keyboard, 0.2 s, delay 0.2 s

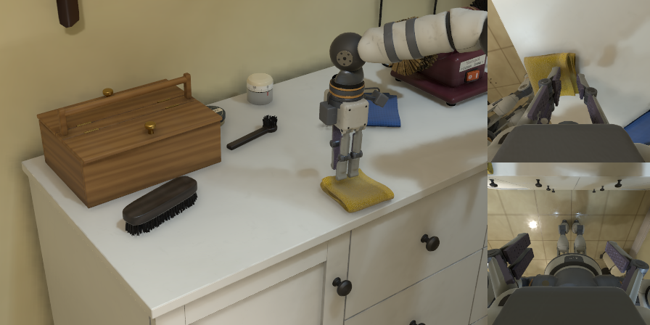R 585 544 1264, 0 100 0, 82 0 57, 120. L 184 760 1271, 0 100 -1, -40 1 92, 28. Camera 814, 0 51 86, 100 1 0

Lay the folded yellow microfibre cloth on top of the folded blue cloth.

L> d8 r3 w9 k2 l1
